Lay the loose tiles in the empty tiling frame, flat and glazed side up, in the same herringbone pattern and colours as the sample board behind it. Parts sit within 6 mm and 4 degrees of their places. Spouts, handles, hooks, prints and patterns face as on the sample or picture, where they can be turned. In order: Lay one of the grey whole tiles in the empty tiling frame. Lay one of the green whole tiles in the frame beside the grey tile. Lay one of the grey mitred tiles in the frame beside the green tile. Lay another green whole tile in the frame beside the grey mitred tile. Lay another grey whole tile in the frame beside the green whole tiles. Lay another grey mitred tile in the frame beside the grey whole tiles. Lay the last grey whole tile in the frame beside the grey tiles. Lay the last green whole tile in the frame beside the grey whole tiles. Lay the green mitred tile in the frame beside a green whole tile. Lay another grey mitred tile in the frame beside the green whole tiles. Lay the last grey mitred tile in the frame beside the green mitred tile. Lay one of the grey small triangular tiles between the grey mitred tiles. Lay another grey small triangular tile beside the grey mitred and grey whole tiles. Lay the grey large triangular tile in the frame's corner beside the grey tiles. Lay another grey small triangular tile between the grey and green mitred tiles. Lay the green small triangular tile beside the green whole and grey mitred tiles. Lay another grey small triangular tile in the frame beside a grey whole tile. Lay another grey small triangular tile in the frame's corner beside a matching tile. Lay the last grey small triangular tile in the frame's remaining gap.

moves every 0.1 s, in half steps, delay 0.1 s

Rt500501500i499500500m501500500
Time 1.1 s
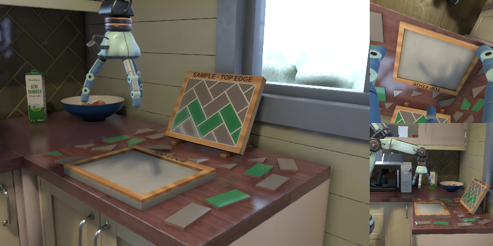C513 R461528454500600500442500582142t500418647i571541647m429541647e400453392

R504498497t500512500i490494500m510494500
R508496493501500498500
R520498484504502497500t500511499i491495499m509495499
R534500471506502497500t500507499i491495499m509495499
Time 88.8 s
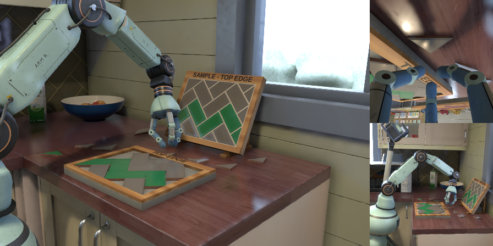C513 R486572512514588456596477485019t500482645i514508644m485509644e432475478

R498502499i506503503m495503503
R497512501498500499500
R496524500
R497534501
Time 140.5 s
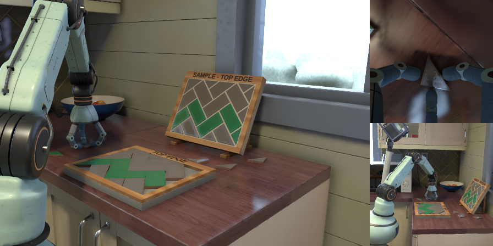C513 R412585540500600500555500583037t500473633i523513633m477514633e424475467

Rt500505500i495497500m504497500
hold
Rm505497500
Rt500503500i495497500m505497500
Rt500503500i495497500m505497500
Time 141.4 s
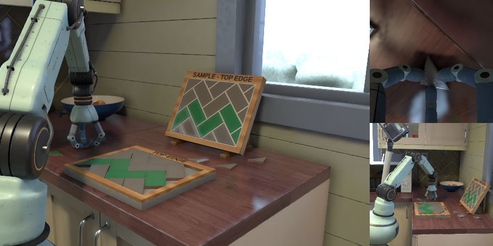C513 R412585540500600500555500583025t500479634i517510634m482510634e424475467

R499488497
R502472492499496502500m505498497
R506456478499478502500
R511448460500456500500
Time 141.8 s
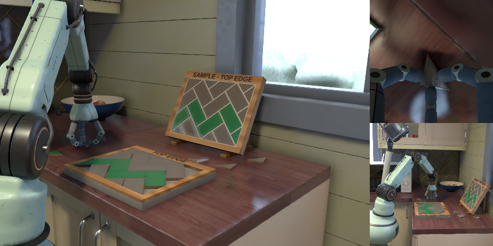C513 R412582539499600499554501584025t500478632i518509633m483509633e424473465

R518452439501436498500
R523462421500426500500
R525480411500422500500
R526494405498420499500
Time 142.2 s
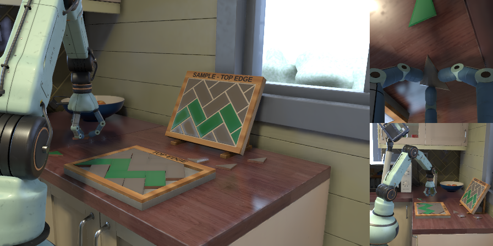C513 R415572527499600500515500599025t500478632i518509633m483509633e426463453

R526500405498420499500
R525500406498422499500
R525500406498422499500
R528500405498420499500
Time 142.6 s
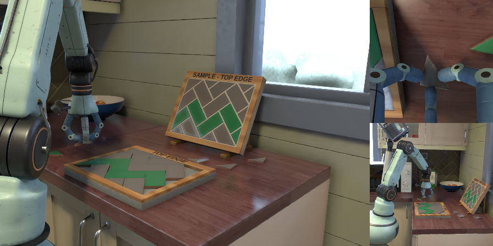C513 R421572507500600500457500590025t500478632i518509633m483509633e429455437

R528500405498420499500
R526500409498424499500
R522502416498430499500
R519506428498438499500
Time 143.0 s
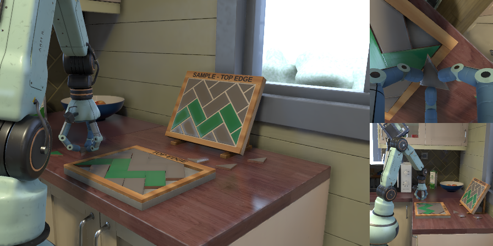C513 R427571486500600500414500552025t500478632i518509633m483509633e431450421

R512510454497458501500
R506514476497476501500
R503510490498490499500
Rt500502499i495499497m503500498
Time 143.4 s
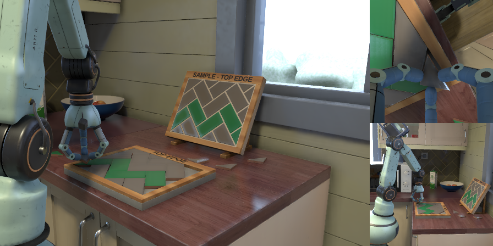C513 R430573475499600500402499521025t500478632i518509633m483509633e430449414

hold
hold
R501506503498500503500i495498497
R501510503499500506500
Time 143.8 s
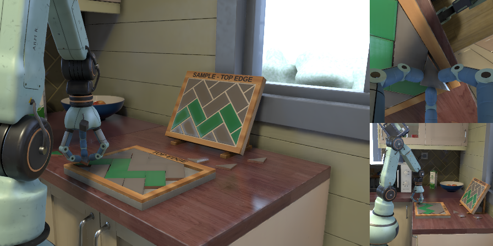C513 R431574475500600499402500520025t500478632i517510633m482510633e430449414

R501514503
R499514502499500502500
R500516500
R500514500
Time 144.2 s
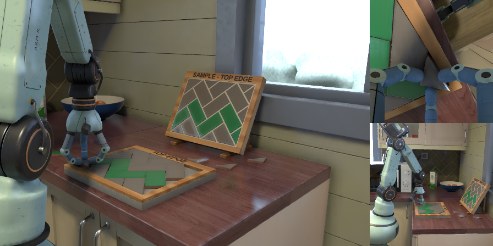C513 R431577475497600498402497520025t500478632i517510633m482510633e431450417

R500510500
hold
hold
hold
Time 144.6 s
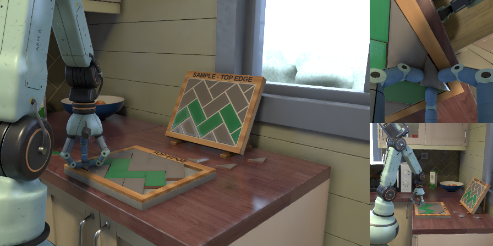C513 R431579475497600498402497520025t500478632i517510633m482510633e431450419

Rt500501500i498499499m502499500
R500498500t500501500i499500500m501500500
R500494500t500498500i502501500m498501500
R500488500t500495500i504502500m496502500
R496482503500502500500i506503500m495503500
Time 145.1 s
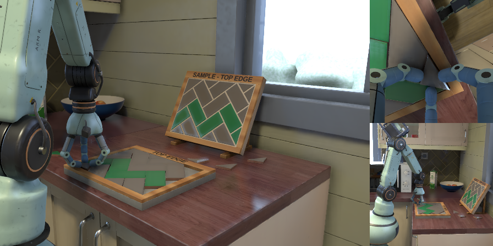C513 R431578475497600498402497520026t500478632i518510633m482510633e431450418

R492480509500508500500
R478480527500524500500
R462484547500544500500i501501500
R450492561501558498500
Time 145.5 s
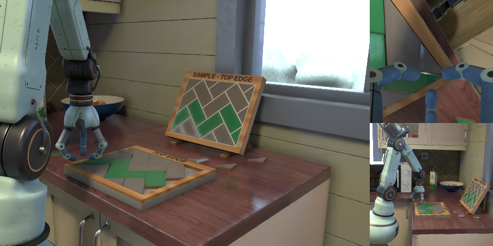C513 R427574479497600499405497532037t500473633i523513633m478513633e431450417

R442498571501566498500
R438500573500570500500
R438500573500570500500
R438500573500570500500
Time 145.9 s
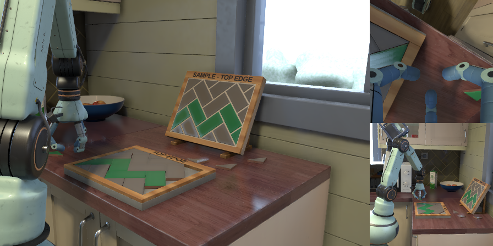C513 R415573494498600500431499573037t500473633i523513633m477513633e429452428

R437500575500572500500
R440502574501570498500
R441506572501570498500
R447516562500562500500
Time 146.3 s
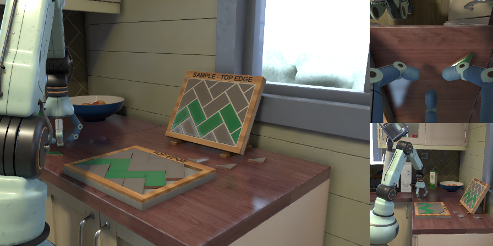C513 R401573510500600499477501597037t500473633i523513633m477513633e424457442

R458524550502552501500
R473526531502534501500
R488524514502516501500
R497514505
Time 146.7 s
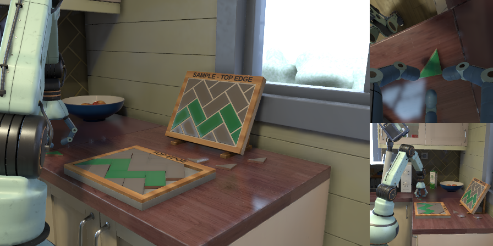C513 R393578519500600499510501600037t500473633i523513633m477513633e418463453

hold
hold
hold
R499508497499502502500
R499516497
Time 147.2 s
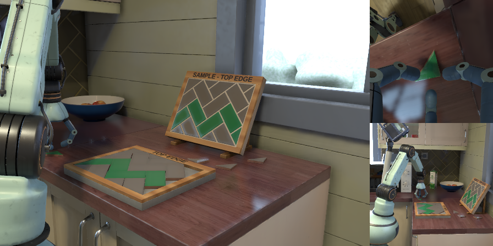C513 R393579520500600500511500599037t500473633i523513633m477513633e418464454

R499522497
R500522500
R500518500
R500512500
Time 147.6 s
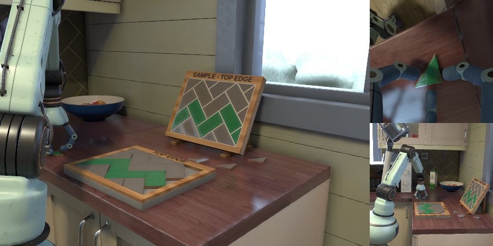C513 R393583519499600499512501599037t500473633i523513633m477513633e417465456

R500506500
hold
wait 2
Rt500506500i495497500m505498500
hold
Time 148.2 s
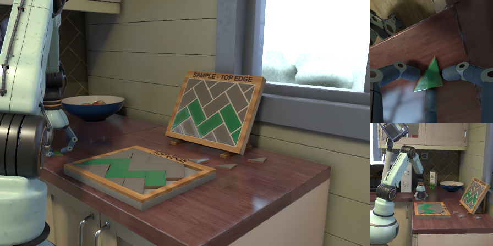C513 R393585519499600499512501599037t500473633i523513633m477513633e417466457

Rm505497500
Rt500503500i495497499m505497499
Rt500503500i495497499m505497499
Rt500498500i499500499m501499499
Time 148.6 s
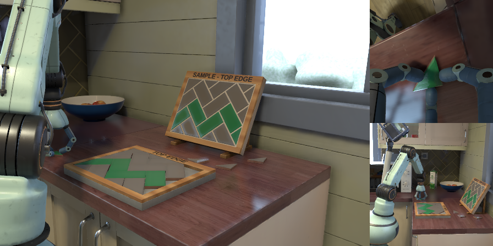C513 R393585519499600499512501599025t500479633i518510633m482510633e417466457

Rt500500498i496498497m504498497
Rt500502498i495497496m505497496
R501494498
R504480497t500504499i496497498
R514462487500496500500t500504498m504497498
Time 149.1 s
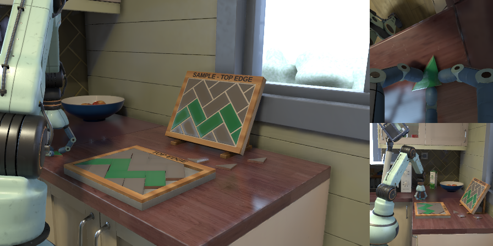C513 R393585519499600499512501599025t500478632i517510632m483510632e417466457

R530444471500488500500
R551442450500478500500
R574460429500474500500
R588478416500472500500
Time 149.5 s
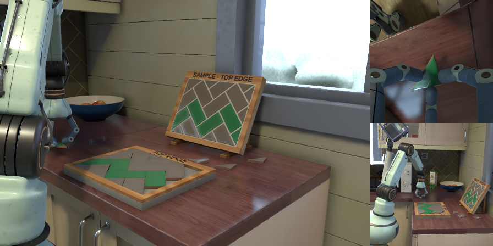C513 R399574513499600500503500600025t500478633i517510632m484510632e422459447

R593490412498470499500
R593498412499470497500
R594502410499470497500
R594502410498470499500
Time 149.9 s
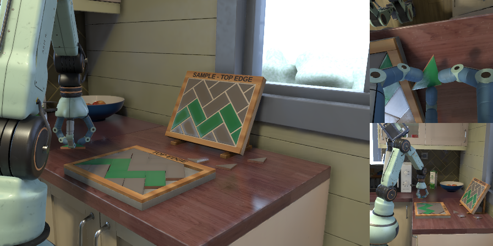C513 R419571495499600500481500598025t500478633i517510632m484510632e429452429

R594500410498470499500
R596500411499468497500i497496498m503496498
R593500412499470497500
R595500413499470497500
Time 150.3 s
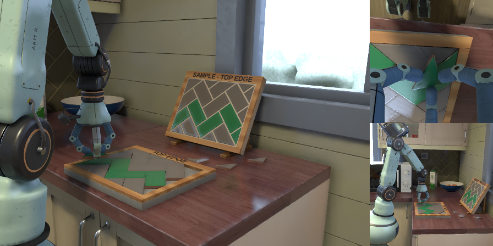C513 R439571476499600500460499591025t500478633i517510632m484510632e430449413

R595500413498470499500
R596500411497470498500
R596500410497470496500
R591502416497472496500
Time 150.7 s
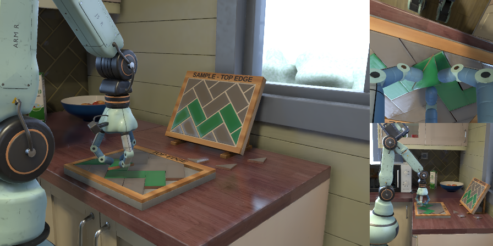C513 R459571458498600500440498580025t500478633i517509633m484509632e425448406

R581502424497474496500
R562506443498480499500
R538514464498488499500
R520516484497494498500
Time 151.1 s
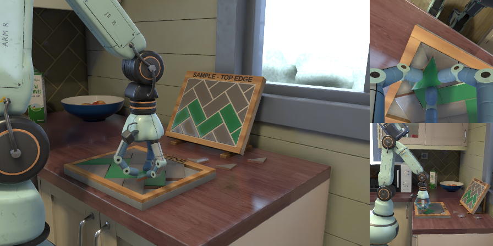C513 R476572442498600501427498568025t500478633i517509633m484509632e424448409

hold
hold
R500500500501500498500
hold
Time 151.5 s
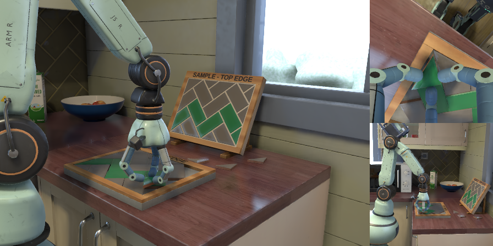C513 R479574440499600499425500566025t500478633i517509633m484509632e427448410

hold
R501504498502500497500
R499508497504500493500
R498512499505500496500
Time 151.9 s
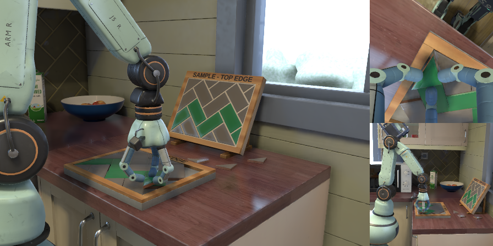C513 R479574440500600501425500566025t500478633i517509633m484509632e426448410

R500514500504500497500t500505497m502496499
R502516501
R500514500
R498510499
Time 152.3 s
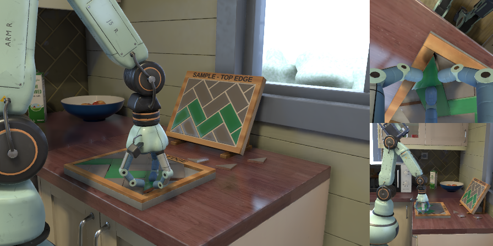C513 R479577440503600503425500566025t500478633i517509633m483509633e427448411

R500506500
hold
hold
R500500500t500502499i499498500m502498499
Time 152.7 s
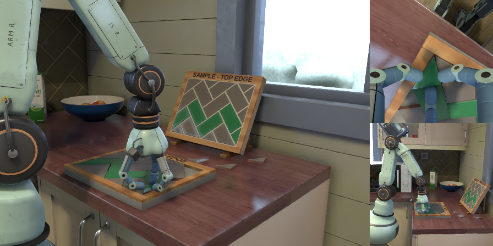C513 R479579440503600503425500566025t500478633i517509632m483509633e428449411

R500498500t500499500i499500500m500499500
R500494500t500498500i502501500m498501500
R502488501t500495500i504502500m496502500
R503480504t500490501i510506500m489507500
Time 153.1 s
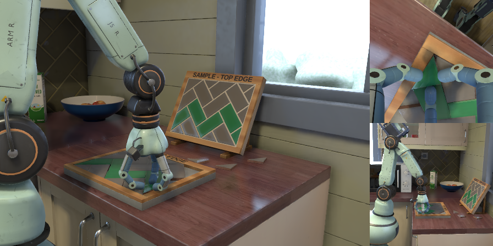C513 R479578440503600503425500566025t500477633i517509633m483508633e427448411

R508474507t500488506i519511513m481512512
R530470524499496502500t500482513
R556470543499494502500i514509511m486509511
R580480558499492502500i506504504m494504504
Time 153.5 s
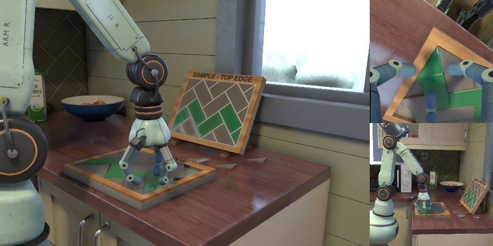C513 R482573442503600503424500565060t500463639i534519643m466519643e426448410

R593492568500490500500
R600498575500490500500
R599500574500490500500t500499500
R597500573500490500500
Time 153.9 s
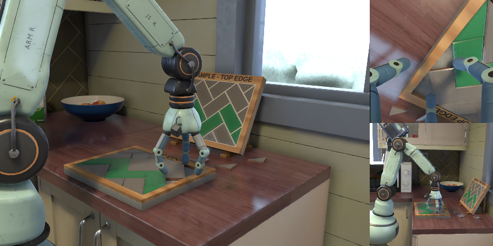C513 R500570457501600502420500560075t500455646i540523646m460523647e442452420

R594500573500490500500
R598500575500490500500
R599500574500490500500
R597500573500490500500
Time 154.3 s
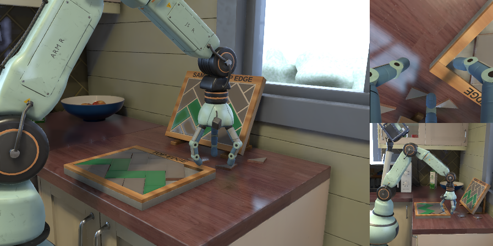C513 R521570473500600501415499553076t500454646i540523647m460523647e459462431

R599500574500490500500
R599500574501490498500
R595502572499490497500
R584514563498492499500
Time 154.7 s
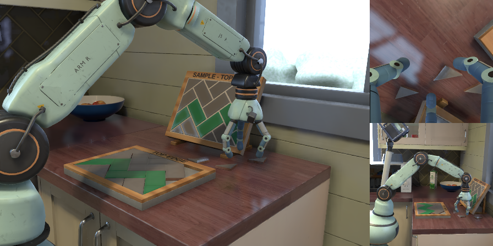C513 R542570489499600500412499547076t500454646i540523647m460523647e475478442

R571526553500492500500
R545530534
R522526517
hold
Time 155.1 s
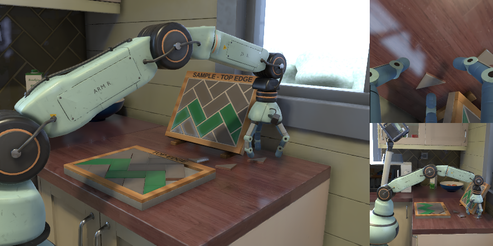C513 R557575500498600499409499542076t500454646i540523647m460523647e487499451

R502502501
hold
hold
R496502507
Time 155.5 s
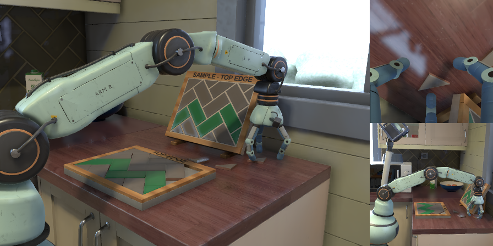C513 R558577501499600500409499542076t500454646i540523647m460523647e488501451

R491506511501500498500
R489510515
R490512513
R493518508
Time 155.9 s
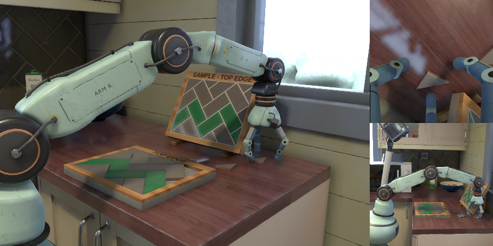C513 R556578503500600500409500542076t500454646i540523647m460523647e487500452

R498522503
R499518502
R500510500
R500504496
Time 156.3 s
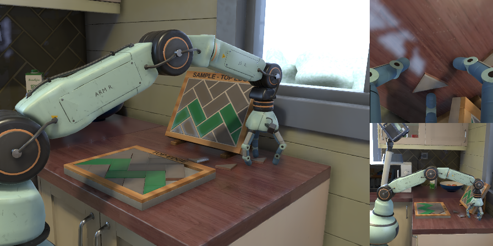C513 R555582504500600500409500542076t500454646i540523647m460523647e487501453

R503502490
R506500481
R510500474
R511500472
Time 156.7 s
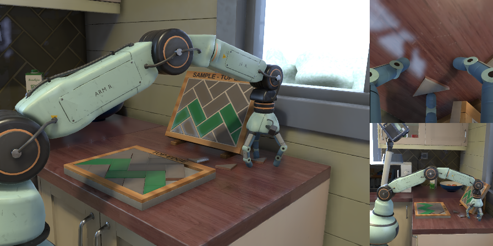C513 R556582502500600500409500542076t500454646i540523647m460523647e487500452

R510500469
R510500469
R509500471
R507500479
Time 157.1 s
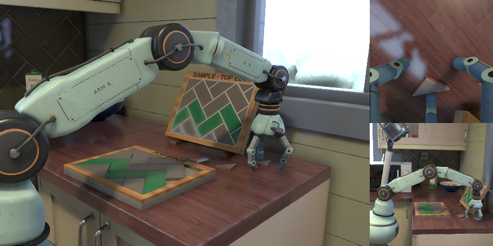C513 R558582496500600500409500542076t500454646i540523647m460523647e488498449

R504500489
R503500495
hold
hold
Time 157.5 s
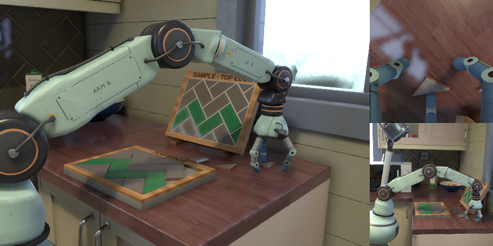C513 R559582493500600500409500542076t500454646i540523647m460523647e488497447

hold
R499496502t500508494i490494488m510494488
R497492505t500512489
R497488505t500513488i489494488m511494488
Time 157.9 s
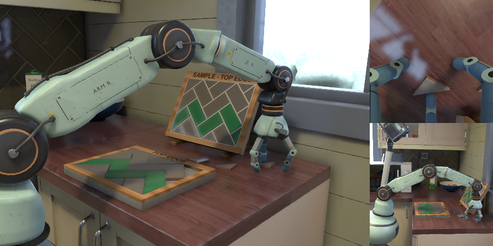C513 R560582493500600500409500542071t500456645i537521645m462521645e488497447

R500486504500498500500t500511491i492495494m509495494
R502478508500490500500i496498498m504498498
R502476517500480500500i497498499m503499499
R502490524499476502500t500501501m502499499
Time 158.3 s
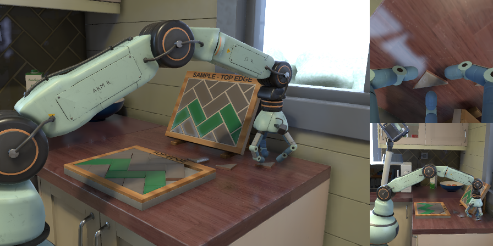C513 R559579494500600500408500539042t500471633i525514633m475514633e488497447

R506508526499474502500t500495504i494497498m506497498
R505518516500482500500t500495503i498499500m502499500
R502516508t500502498
R499508502500498500500t500505497
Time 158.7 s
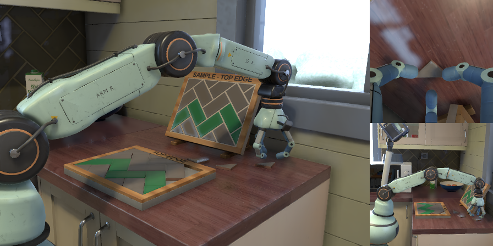C513 R560579499499600500403499523038t500469636i522513632m479513632e489502450

hold
hold
R500508500
R500516500
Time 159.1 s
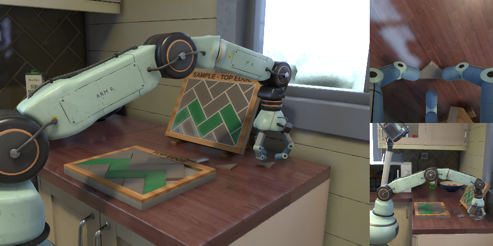C513 R560580499499600500403499522036t500473633i522513633m478513633e490503450

R500520500
R500522500501500498500
R500518500
R500512500
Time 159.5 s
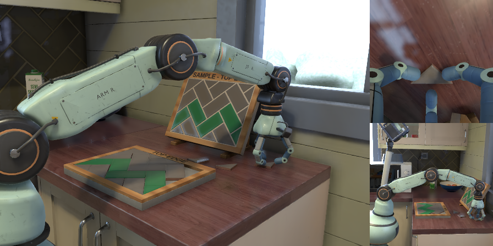C513 R560584499500600500403500522036t500474633i522513633m478513633e490503451

R500506500
hold
hold
Rt500505500i496497500m504497500
hold
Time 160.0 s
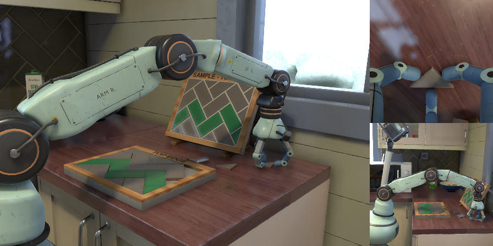C513 R560586499500600500403500522036t500474633i522513633m478513633e490504451

Ri495497500m504497500
Rt500503500i495498500m505498500
Rt500503500i495498500m505498500
Rt500499500i499500500m501500500
